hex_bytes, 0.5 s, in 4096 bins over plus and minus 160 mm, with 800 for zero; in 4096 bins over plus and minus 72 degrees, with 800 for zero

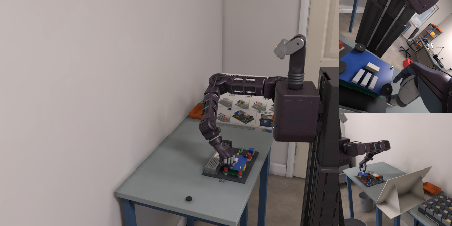R 213 928 1455, 0 100 0, 76 0 -65, 19, tips 10 16 104, 13 59 105, 6 37 62, -8 34 55, -18 33 50. Base. Camera 992, -2 41 91, 100 5 0

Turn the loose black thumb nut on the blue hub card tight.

9237577FF800800800D3482182B7F47F98127FE800800800800800800800800800800800800
